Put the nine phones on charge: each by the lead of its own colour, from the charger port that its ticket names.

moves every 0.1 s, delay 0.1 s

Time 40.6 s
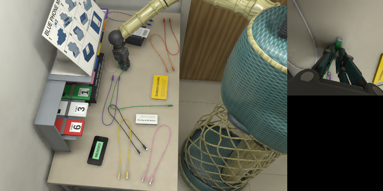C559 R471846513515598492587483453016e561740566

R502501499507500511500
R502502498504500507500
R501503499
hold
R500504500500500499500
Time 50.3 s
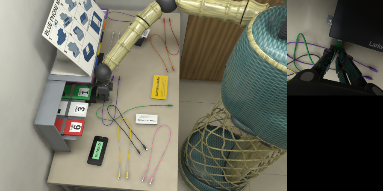C559 R443841455492600501508500600015e528735530

hold
hold
R492498501
hold
hold
hold
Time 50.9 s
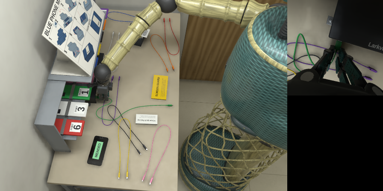C559 R443841455492600501508500600015e528735529

hold
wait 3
R495498500
R494498501
hold
R493499501500500503500
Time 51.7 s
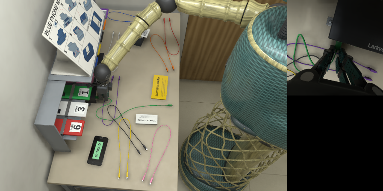C559 R442841455492600501508500600015e528735529

hold
hold
R500500500500500501500
R502499500500500502500
hold
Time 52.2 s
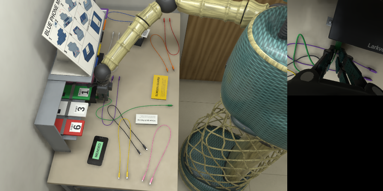C559 R442841455491600501508500600015e528735530

R502499500500500501500
hold
hold
hold
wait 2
R501499500
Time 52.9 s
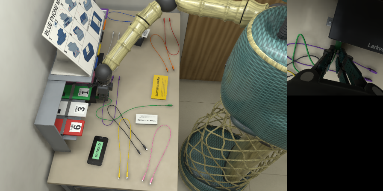C559 R443841455489599501508500600015e528734531

hold
hold
hold
R500500500
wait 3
R500500500500500500510
R500500500500500500508
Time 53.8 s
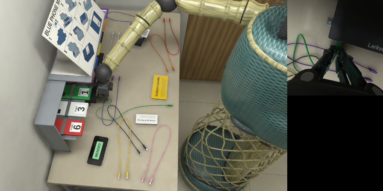C559 R443841455489599501508500600015e528735530

hold
hold
R501499500
R502498500
R504497500
R507496499
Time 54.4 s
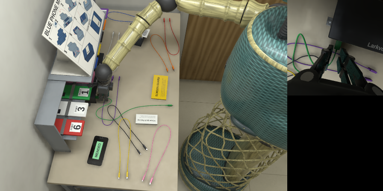C559 R443841455489599501508500600023e528734531

R511494499
R519491498
R526488498500501500500
R530486499500503500500
R530487502500507499540
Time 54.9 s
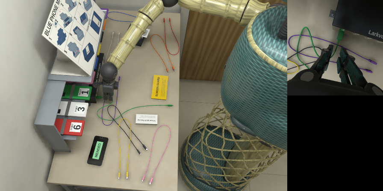C559 R451837455489599501508500600023e530729536

R524490507499514499540
R518493511499520498540
R510495517499527497540
R504497520498531498540
R501498522498533498540e509503515
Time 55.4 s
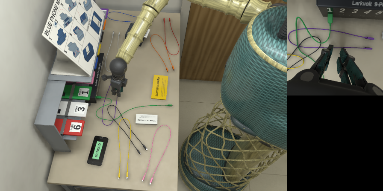C559 R463832459491600503538501592023e534723544

R501498523498533498531
R500498523498533498500
R499497524498533499500
R499498524498533499500
R498498526498533499500
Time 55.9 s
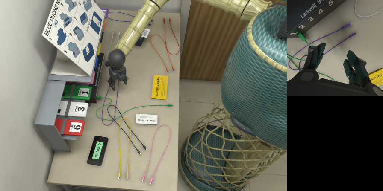C559 R463831472496600503585502552066e539724552

R498499526497532499500
R498501525497529500500
R498507520498524500500
R498511514499517500500e504510508
R499514508500510500500
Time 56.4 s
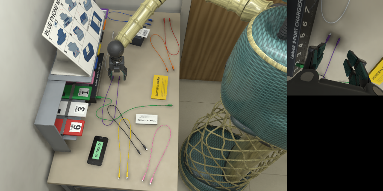C559 R462832485498600500600502498066e544725559

R499513503500504500500
R500509501500501500500
R500503500
hold
R500500499
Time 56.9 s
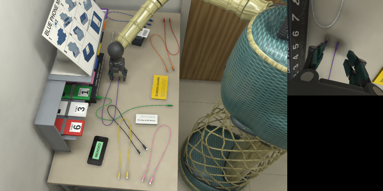C559 R462837488498600500599502488066e545729560

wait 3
R500500500499500500460
R500501501496500500460
R500502501493499501460
R501503502491499501471
R501503502489499500500
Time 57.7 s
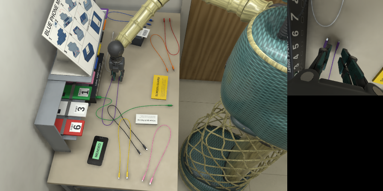C559 R461838488497600494599502489023e547731562

R500502501488499500500
R501504502489499501500
R501503502490499501500
R501503502492499500500
R500501500494499500500
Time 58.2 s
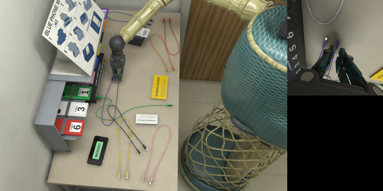C559 R462839489497597474600501490016e554739569

R500501500
hold
hold
hold
R500502500
R500503499
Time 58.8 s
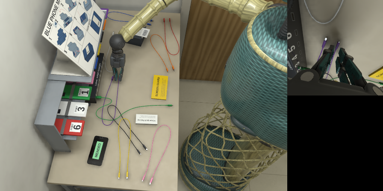C559 R462840489497595469600500491016e556742571

R500504499
R500504500
R501505500
R500504500500501500500
R500504500
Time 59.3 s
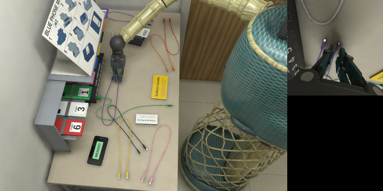C559 R462843489497595469600500491016e556743570

R500504499
R500504499
hold
R500502500
R500502500
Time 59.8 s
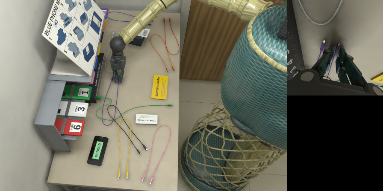C559 R462844489497595469600500490016e556744570

R500503500
R500502500
R500502500
R500500500
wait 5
R501500499500499500484
hold
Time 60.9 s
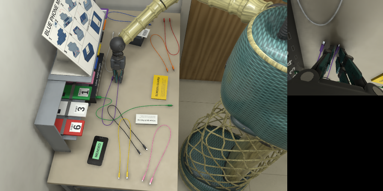C559 R462845489497595469600500490016e556745570

hold
hold
hold
hold
R501497500
R502495502500501500500
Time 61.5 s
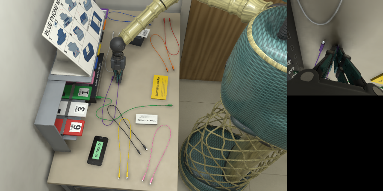C559 R462845489497595469600500491006e556745570

R504492504500502500500
R507489506500503500500
R512488510500505500500
R516490514500507500500
R521494519500509500500
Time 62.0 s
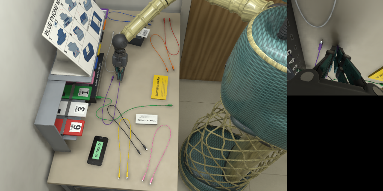C559 R465840492496595470599500486006e559741574

R524497522500511500500
R525499524499511500500
R526500524499511500500
R527500524500512499500
R527500524500512499500e530495520
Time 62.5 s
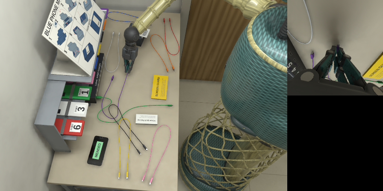C559 R478839504489595471594501467006e574736586

R526500525500511500500e531497519
R527500525500511500500e533496519
R527500525500512500500e534497518
R526500525500512499500
R525501523500511499500
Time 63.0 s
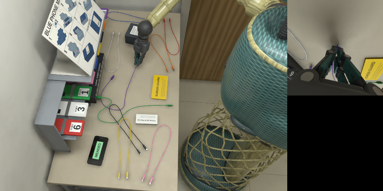C559 R493839518482595474584501446006e591734597

R523503521500510500500
R519506517500508500500
R515508514500506499500
R510510509500505499500
R506510505500503500500
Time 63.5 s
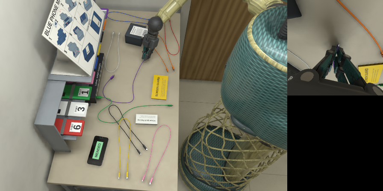C559 R504841529479595477574500432006e605733603

R504508503
R502504502500501500500
R501502501
hold
hold
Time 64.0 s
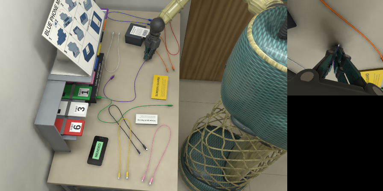C559 R507845531478595478571500430006e607734604

hold
hold
R499499499
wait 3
R500500499500500500510
hold
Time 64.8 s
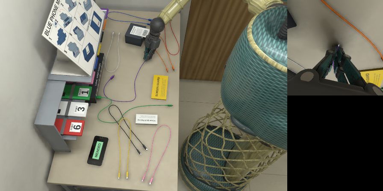C559 R506845530478595478571500430006e607734604

hold
hold
R500499500
R500498500
R500496499501500500500
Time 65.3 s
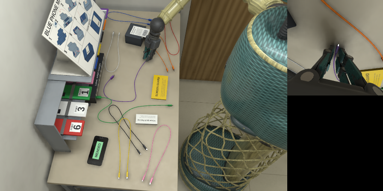C559 R506845530478595478571500430016e607734604

R500493499
R500490499502500498540
R500488499504500496540e493494498
R499489498506500494540
R498492498508500492527
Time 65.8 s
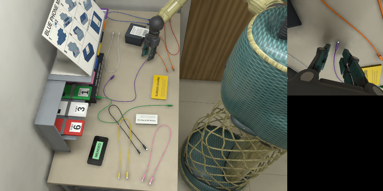C559 R506840530482597482571500430053e606732603

R497493497509500491500
R498495497510500491500
R499496498509500492500
R499497498506500494500
R499498499504500496500
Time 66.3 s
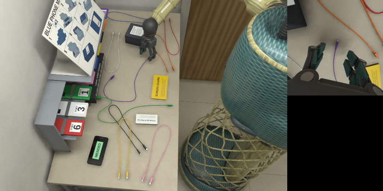C559 R506837529497600498571501430066e593726598

R500499500502500498500
R500499500501500499500
hold
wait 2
R500500499
hold
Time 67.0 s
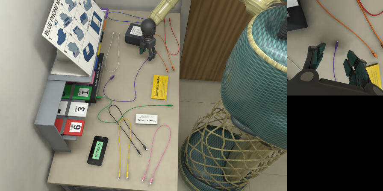C559 R505837529500600500571501430066e589725597

hold
R495499495499500500500
R489498490498499501500
R480496483497499503500
R472494476496498504500e482505490
R464492470495497505500
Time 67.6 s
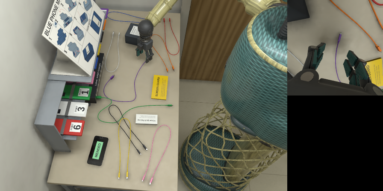C559 R499835524497600497572500431066e586725595

R458491465494497506500
R456491463494497506500e473509482
R456491462494498506500e472511480
R456492464494498506500e472510479
R457493465493497506500e474512479
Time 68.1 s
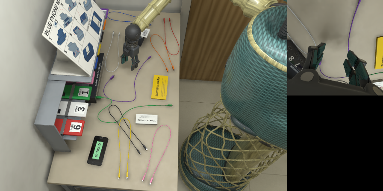C559 R476831504488598486576500435066e571729585

R459496470494497505500
R463501476495498505500
R469507484497499504500
R474511491498499502500
R481511497
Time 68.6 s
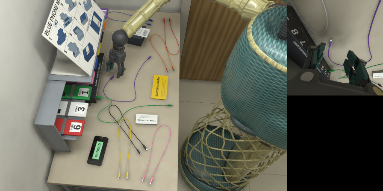C559 R456831491482595477578500438066e558735574

R487510500
R494507501
R498503501
hold
hold
hold
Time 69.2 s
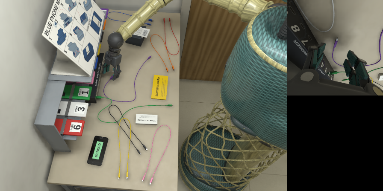C559 R451835491481595476579500438066e555739570

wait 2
R499502500500500501460
R498505500500500501460
R497508500500500500460
R497509500500500500469
R497508499
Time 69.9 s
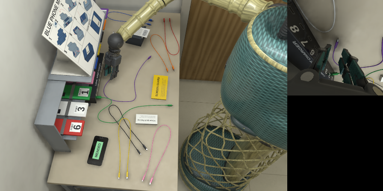C559 R450837491481595476579500438025e554740569

R498506500500499500500
R499503500
hold
hold
hold
R500501499
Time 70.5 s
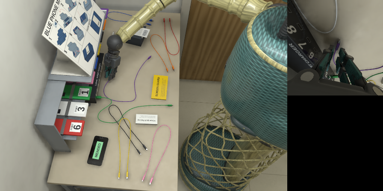C559 R449840491481595476579500439017e554742568

R500503499
R500504500
R500504500
R500504500
R500504500
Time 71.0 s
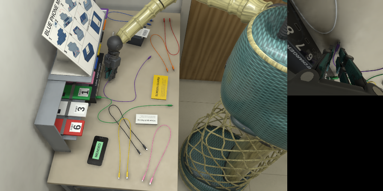C559 R449842491481595476579500439017e553743568

R500504500
R500504500
R500504500
R500503499
R500502499
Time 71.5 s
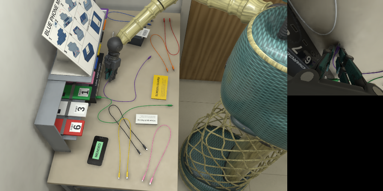C559 R449844491481595476579500439017e553744567

R500502500
R501502500
R501502500
R500502500
R500503500
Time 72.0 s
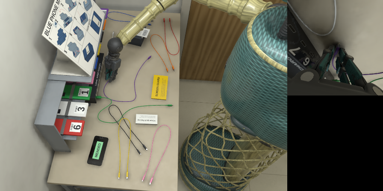C559 R449845491481595476579500439017e553745567

R500504500
R500500500
hold
hold
hold
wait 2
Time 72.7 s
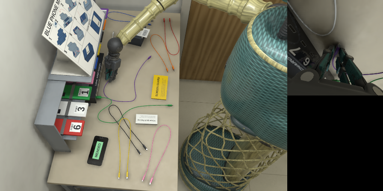C559 R449845491481595476579500439017e553745567

R500500499500500500483
hold
hold
hold
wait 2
R501498500500498500500
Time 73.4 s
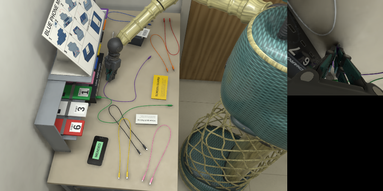C559 R449845491481595476579500439007e553745567

R502495499500496500500
R505493499500492500500
R508492498500488500500
R510493498500484500500
R511495497500480500500
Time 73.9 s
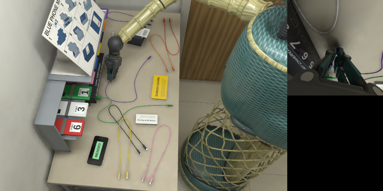C559 R452842491485595473587500451007e554744568

R512497496500479500500
R513500497500479499500
R513502498500479499500
R513503498500480500500
R511505498500483500500
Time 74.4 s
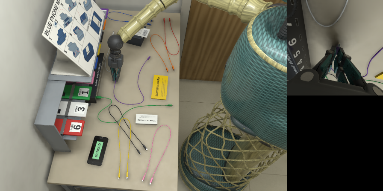C559 R459842489496595469599500489007e555745569

R509507499500486500500
R506506499500490500500
R503504499500494500500
R501502500
hold
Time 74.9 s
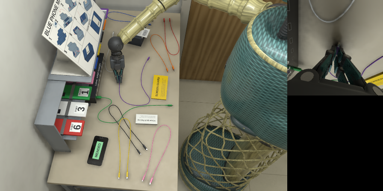C559 R463845489503595469600500509007e555747569

R500500500
hold
R500500499500500500510
hold
hold
hold
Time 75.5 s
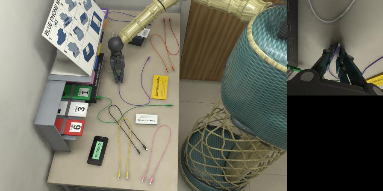C559 R463845489503595469600500509017e555747569

hold
R500499500
R500498500
R500495500501500500500
R500491499502500500540
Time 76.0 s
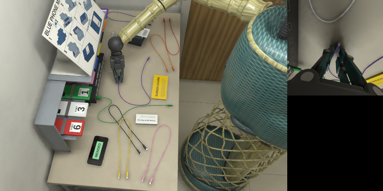C559 R463844489503595469600500509017e555747569

R500489498504500500540
R501488496507500500540
R501490494510500501523
R500492493512500501500
R501494493513500501500
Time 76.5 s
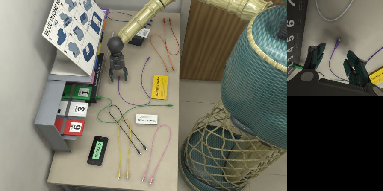C559 R463839487501598481600500509066e552740567

R501496494513500501500
R501497495510500501500
R501497496507500500500
R500498499504500500500
hold
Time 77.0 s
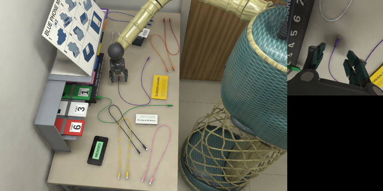C559 R463837485500600499600500509066e545731560

R500500499
hold
hold
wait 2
R501501500500500501460
R501502500500501504460e504503505
